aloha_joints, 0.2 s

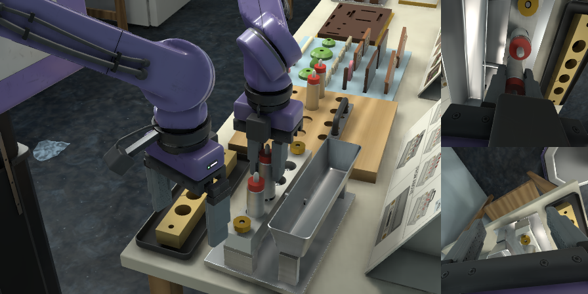R joints 132 11 40 92 119 69 128, 517 -75 195, 0 0 -100, -99 16 0, 94. L joints 127 19 37 96 111 64 126, 518 131 144, 0 0 -100, -99 -11 0, 27. Torso joints 817. Base. Camera 901 -550 724, -47 68 -57, 83 55 -3
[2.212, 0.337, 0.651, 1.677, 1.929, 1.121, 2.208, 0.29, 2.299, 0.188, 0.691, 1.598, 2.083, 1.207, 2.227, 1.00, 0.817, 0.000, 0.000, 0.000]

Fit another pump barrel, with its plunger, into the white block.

[2.199, 0.334, 0.648, 1.675, 1.925, 1.108, 2.215, 0.19, 2.299, 0.189, 0.691, 1.599, 2.082, 1.207, 2.227, 1.00, 0.817, 0.000, 0.000, 0.000]
